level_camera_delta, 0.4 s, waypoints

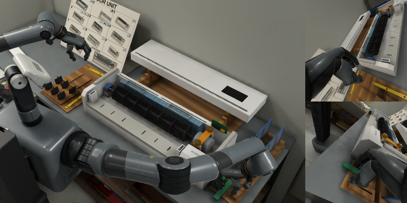R 287 1111 670, 0 98 -18, -72 13 69, 33, tips 17 22 123, 26 71 125, 6 73 125, -13 40 66. L -340 910 1241, 2 100 3, -98 2 -18, 35, tips 17 -21 124, 26 -73 125, 6 -73 124, -13 -41 66. Base. Camera 1165, 0 69 72, 100 0 0

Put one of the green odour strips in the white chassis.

R471497491511502512501t500500500i500500500m500498500r500500500 L499501500500500501501t501500499i500500500m500499500r500500499 B500500500
